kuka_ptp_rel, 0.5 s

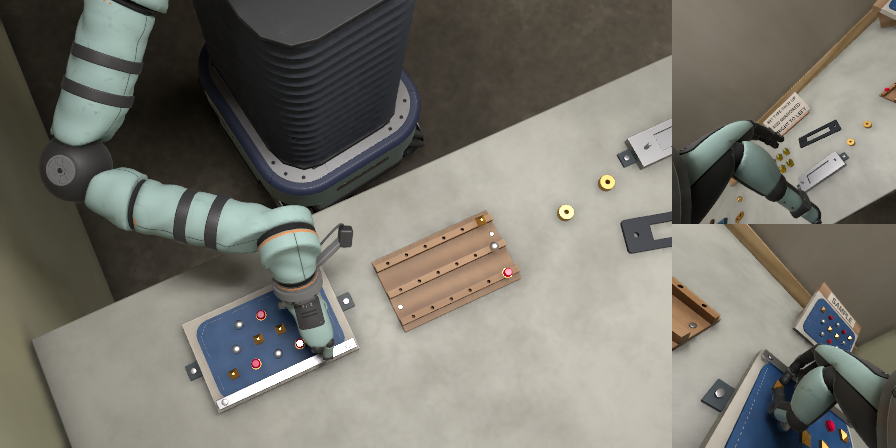R joints 41 59 -36 105 56 -89 91, 559 -313 22, 5 -2 -100, 95 -31 5, 2, tips 15 29 92, 15 49 94, 6 38 53. L joints 77 82 -37 118 112 -107 88, 495 264 295, 0 0 -100, -100 0 0, 81, tips 13 10 103, 18 -89 104, 3 -90 105. Torso joints 220. Base. Camera 702 -375 1265, -21 13 -97, 54 84 0

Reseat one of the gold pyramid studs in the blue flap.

R: PTP_REL {A1 0.21, A2 0.30, A3 0.24, A4 0.55, A5 0.68, A6 -0.72, A7 0.30}
R: GRIP(0.0)
R: SET_index({index_x 0.9, index_y 0.0, index_z -1.2})
L: PTP_REL {A1 -0.05, A2 0.13, A3 0.06, A4 0.16, A5 0.04, A6 0.05, A7 0.05}
